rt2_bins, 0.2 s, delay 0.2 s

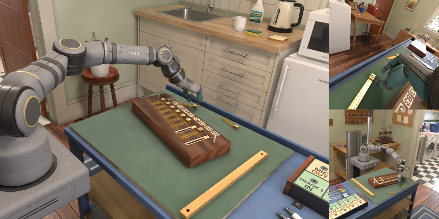R 680 -3 51, 32 9 -94, 27 -96 0, 14, tips 13 21 105, 13 57 105, 5 36 62. Base. Camera -71 -576 540, 63 60 -49, 71 -70 5

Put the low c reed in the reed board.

0 133 129 121 128 128 128 212 128 128 128 128 128 128 128 128 128 128 128 128
